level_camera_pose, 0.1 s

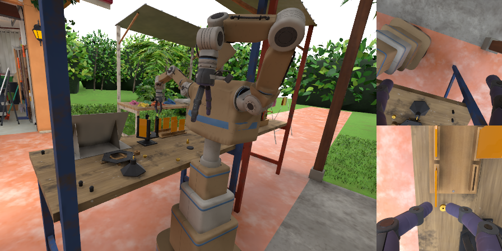R -254 302 1647, 1 100 -1, 70 -1 -71, 17, tips 0 -17 146, 0 17 147. L 56 105 598, 0 100 0, -40 0 -92, 126, tips 0 75 146, 0 -74 147. Base. Camera 515, 2 24 97, 100 -9 0
R437576662501600499570499429017t500500500i500500500 L514526399500600500460500408126t500500500i500500500 B500500500

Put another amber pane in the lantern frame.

R437581664500600500572500430017t500500499
